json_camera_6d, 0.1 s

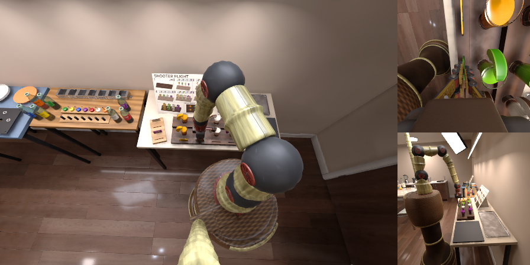R 9 47 1064, 0 43 90, 3 -90 43, 2. Camera 1040, 0 -44 -90
{"arm": {"position": [0.009, 0.047, 1.064], "rotation": [-1.000, -0.026, 0.010, 0.027, -0.902, 0.431], "gripper": 0.002}}

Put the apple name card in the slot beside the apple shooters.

{"arm": {"position": [0.009, 0.048, 1.064], "rotation": [-1.000, -0.025, 0.009, 0.027, -0.901, 0.432], "gripper": 0.017}}
